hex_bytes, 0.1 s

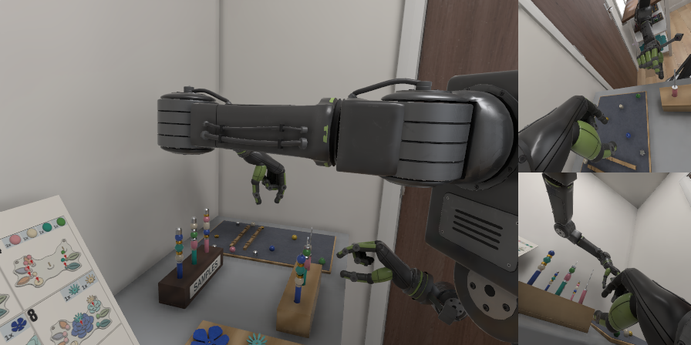R 201 343 648, -94 26 21, -21 -95 23, 15, tips 15 26 125, 15 68 125, 7 43 74, -10 40 66, -22 39 60. L 33 245 804, 0 100 -1, -95 0 -31, 22, tips 15 -20 125, 15 -70 126, 7 -43 74, -10 -40 66, -22 -39 59. Base. Camera 404, 1 21 98, 100 -3 0

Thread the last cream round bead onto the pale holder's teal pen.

800800800800800800D8F8008008008008008008008008008008008008008008007927E282C7F27F8739D607FF8437F38018167F38008007F2800800800800800800800800800
